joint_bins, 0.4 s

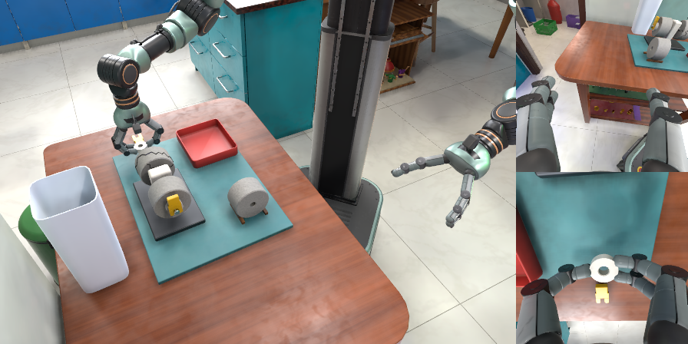R joints 9 31 81 32 -90 36, 459 -438 33, 1 2 -100, 76 -65 -1, 26, tips 0 -22 129, 12 22 130, -12 21 130. L joints -27 40 106 99 -29 20, 448 274 119, 70 -56 -44, -61 -79 5, 126, tips 0 75 145, 12 -74 147, -12 -74 147. Torso joints 768. Base. Camera 1097 188 731, -66 -29 -69, -38 92 -3

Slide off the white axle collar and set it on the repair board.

130 122 116 120 136 123 22 128 120 132 128 134 131 128 134 131 128 128 128 128 128 128 255 128 128 128 128 128 128 128 128 128 128 128 128 128
